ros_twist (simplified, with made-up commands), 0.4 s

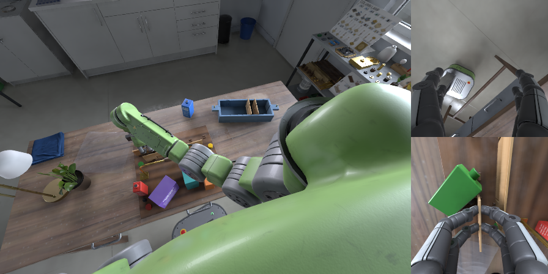R 529 42 71, 0 -1 -100, -98 21 0, 0, tips 19 -6 146, 18 7 146, -18 7 146, -18 -6 145. L 64 598 124, 0 0 -100, 89 45 0, 126, tips 18 74 147, 18 -74 147, -18 -74 147, -18 74 147. Base. Head -30 60. Camera 90 -31 769, 43 -25 -87, -50 -87 0

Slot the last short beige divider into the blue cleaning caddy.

right_twist: {linear: {x: -0.001, y: 0.000, z: 0.053}, angular: {x: 0.00, y: 0.00, z: 0.00}}
right_gripper: {position: 0.000}
right_thumb: {thumb_x: 0.000, thumb_y: 0.002, thumb_z: -0.002}
right_index: {index_x: 0.000, index_y: -0.004, index_z: -0.006}
right_middle: {middle_x: 0.000, middle_y: -0.005, middle_z: -0.006}
right_ring: {ring_x: 0.000, ring_y: 0.002, ring_z: -0.003}
left_twist: {linear: {x: 0.000, y: 0.000, z: 0.000}, angular: {x: 0.00, y: 0.00, z: 0.00}}
left_gripper: {position: 0.126}
left_thumb: {thumb_x: 0.000, thumb_y: 0.000, thumb_z: 0.000}
left_index: {index_x: 0.000, index_y: 0.000, index_z: 0.000}
left_middle: {middle_x: 0.000, middle_y: 0.000, middle_z: 0.000}
left_ring: {ring_x: 0.000, ring_y: 0.000, ring_z: 0.000}
cmd_vel: {linear: {x: 0.000, y: 0.000}, angular: {z: 0.000}}
head: {pan: 0.00, tilt: 0.00}
